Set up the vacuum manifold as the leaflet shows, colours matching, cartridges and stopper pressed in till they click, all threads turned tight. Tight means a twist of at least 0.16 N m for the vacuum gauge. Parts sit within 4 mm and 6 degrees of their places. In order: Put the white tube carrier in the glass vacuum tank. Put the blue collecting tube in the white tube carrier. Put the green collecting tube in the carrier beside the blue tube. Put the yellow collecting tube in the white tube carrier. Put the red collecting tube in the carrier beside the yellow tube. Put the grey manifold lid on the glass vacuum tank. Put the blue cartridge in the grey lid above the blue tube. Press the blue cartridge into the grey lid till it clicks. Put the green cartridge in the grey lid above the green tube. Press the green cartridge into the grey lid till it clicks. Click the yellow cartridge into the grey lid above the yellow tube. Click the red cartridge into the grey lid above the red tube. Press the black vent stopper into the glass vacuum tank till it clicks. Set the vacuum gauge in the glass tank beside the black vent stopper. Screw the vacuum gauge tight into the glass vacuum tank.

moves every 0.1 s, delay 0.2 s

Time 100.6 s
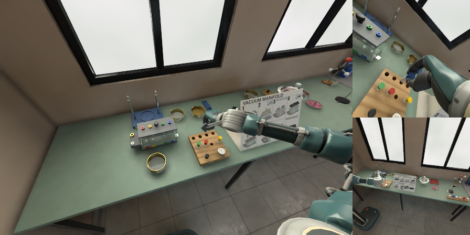C546 R534626368499598521471480594008t516536623i523560625m506560624r490542556l478541551e610568291 E488546

R449473515500500503500e469503537
R448475515497500502500
R448478516493499501500
R449482517488499499500t501511496i499494498
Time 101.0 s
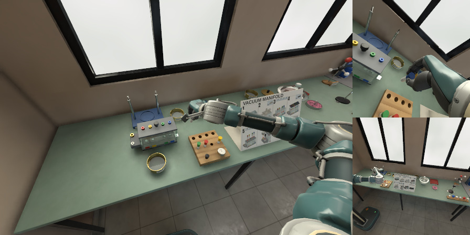C546 R514615374495597525472475593008t516536624i523560625m506560624r490543556l478542551e597570306 E488546

R452491516485500497500
R457501513484500496500
R472512507489500497500e465498519
R487517503495500498500m500495498
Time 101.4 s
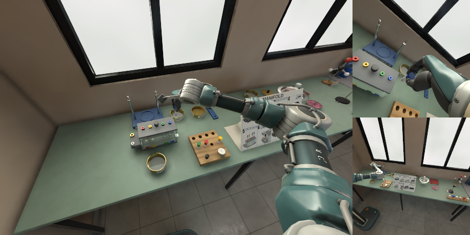C546 R494610380497600507471492595008t516536623i523560625m506560624r490543556l478542551e577569321 E488546

R498514499t501514495i499493497m500494497
R500506498500500500500t501511496i499494498m500495498
hold
hold
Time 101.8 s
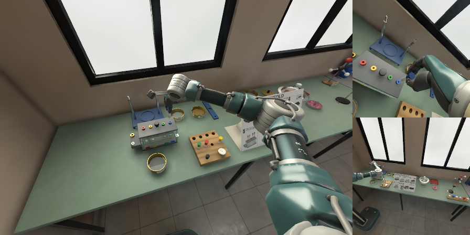C546 R489615382500600499471501596008t516536623i523559624m506560624r490543556l478542551e573569322 E488546

hold
hold
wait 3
R500507497503500501500
R501515495506500501500
